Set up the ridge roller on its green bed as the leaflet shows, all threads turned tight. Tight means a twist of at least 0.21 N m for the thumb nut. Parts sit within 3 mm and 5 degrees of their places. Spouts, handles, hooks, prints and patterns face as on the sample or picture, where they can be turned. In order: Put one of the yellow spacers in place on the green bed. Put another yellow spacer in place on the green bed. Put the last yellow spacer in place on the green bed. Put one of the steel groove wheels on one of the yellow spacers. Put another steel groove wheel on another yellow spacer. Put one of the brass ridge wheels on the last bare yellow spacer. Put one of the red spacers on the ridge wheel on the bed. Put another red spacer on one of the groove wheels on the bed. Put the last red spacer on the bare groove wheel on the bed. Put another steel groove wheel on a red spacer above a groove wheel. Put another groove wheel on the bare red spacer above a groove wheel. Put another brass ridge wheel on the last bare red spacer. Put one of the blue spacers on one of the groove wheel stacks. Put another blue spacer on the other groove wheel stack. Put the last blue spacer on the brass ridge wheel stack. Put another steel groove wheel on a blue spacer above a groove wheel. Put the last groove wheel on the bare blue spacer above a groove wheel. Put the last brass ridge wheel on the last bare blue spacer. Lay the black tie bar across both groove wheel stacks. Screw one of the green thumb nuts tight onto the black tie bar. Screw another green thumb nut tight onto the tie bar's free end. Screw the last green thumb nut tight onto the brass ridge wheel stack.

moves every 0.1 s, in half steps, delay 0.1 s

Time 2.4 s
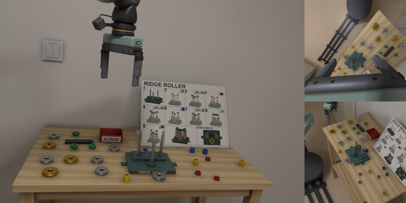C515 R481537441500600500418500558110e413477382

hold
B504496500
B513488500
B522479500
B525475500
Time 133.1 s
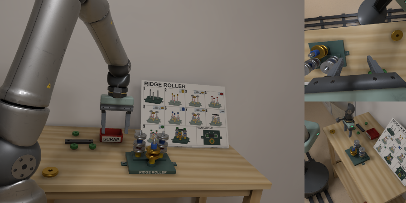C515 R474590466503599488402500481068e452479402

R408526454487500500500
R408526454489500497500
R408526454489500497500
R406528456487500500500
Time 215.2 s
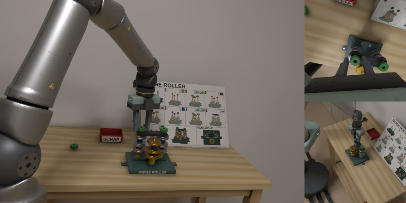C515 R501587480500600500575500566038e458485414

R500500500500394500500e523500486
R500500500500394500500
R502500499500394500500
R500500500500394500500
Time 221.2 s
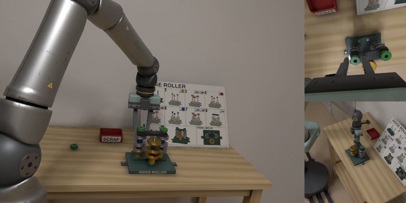C515 R501584480500600500599500512048e455484413

R444502514500418500500
R432520517500402500500
R430528516500400500500
R430532518500400500500
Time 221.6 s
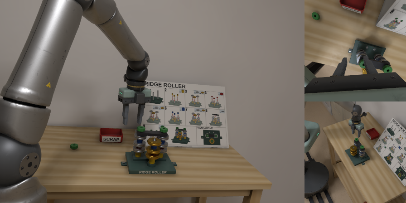C515 R489584483500600500574500568048e453483412

R430530518500400500500
R430530516500400500500
R431530516500400500500e507506510
R431530516498400501500
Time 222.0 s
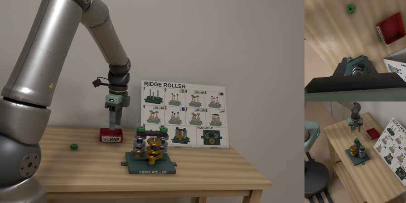C515 R473591487500600500505500600048e453483414

R432530517500400500500
R430532516500398500500
R430530516501400502500
R430530518501400502500
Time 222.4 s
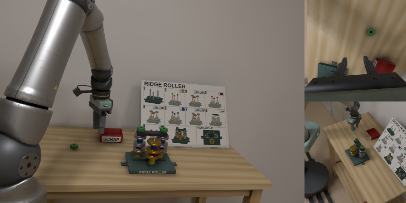C515 R457598490500600500433500574048e453486418

R432530517500400500500
R431532516500402500500
R436532516500408500500
R456534512500436500500
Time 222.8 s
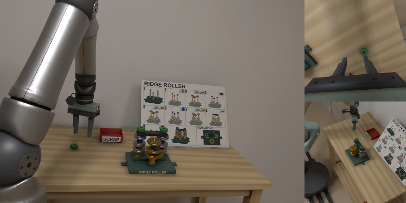C515 R442605494500600500400500506048e455490425

R478532505500468500500
R492520501500488500500
hold
hold
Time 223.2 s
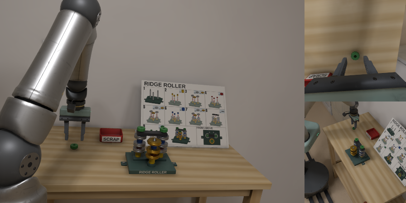C515 R437611495500600500402500483048e455493429

hold
hold
R500520500
R502540499
R502540499
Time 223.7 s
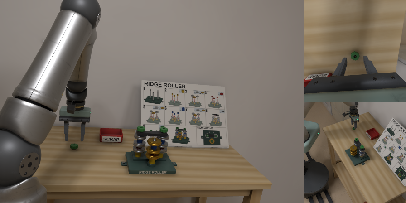C515 R437614495500600500401500483048e455494431

R500526500
R498514501
hold
hold
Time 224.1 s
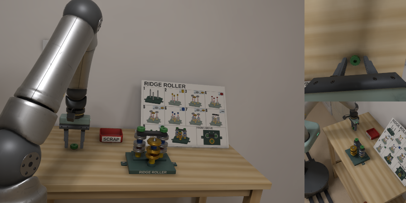C515 R437619495500600500401500483048e455496433

R502498499500500500470
hold
R500500500
hold
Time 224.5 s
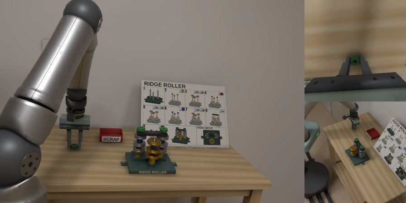C515 R437619495500600500401500483028e455496433

hold
hold
R502476499500498500500
R506448498500494500500e511478469
R523428493500480500500e518470452
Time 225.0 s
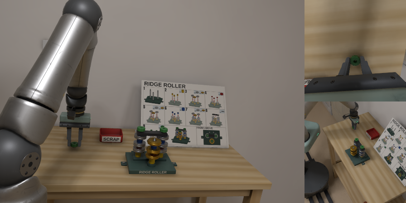C515 R438613494500600500402500481028e456494430

R544422486500464500500
R560426479500446500500
R576440474498432501500
R585454471498424501500
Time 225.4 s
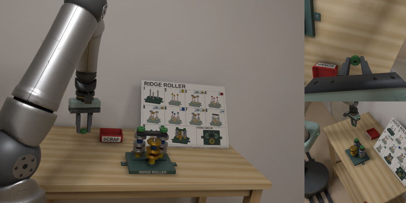C515 R453596490500600500421500439028e462487417

R590462471500420500500
R591466469500420500500
R591468469500418500500
R591468469500416500500
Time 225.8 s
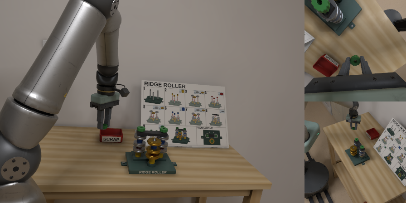C515 R471589484500600500465500406028e470485405

R593468470500418500500e542504455
R593468470499418498500e545508456
R593470468499418498500
R591472469500416500500
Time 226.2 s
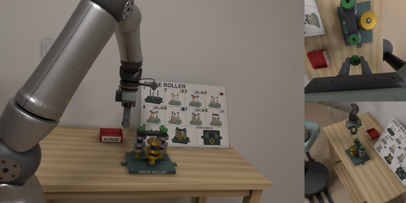C515 R492582477500600500527500404028e480486395

R593480468500416500500
R589500470500420500500
R578520475500428500500
R550534484500454500500
